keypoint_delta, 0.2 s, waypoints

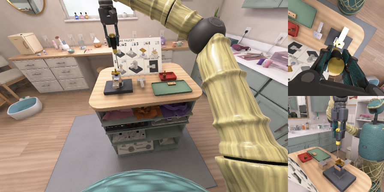R -175 145 635, 0 100 0, -95 -1 -30, 31. Base. Camera 463, -1 65 76, 100 2 0

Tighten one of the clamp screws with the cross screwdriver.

R500512496492499496510499503 B500500500
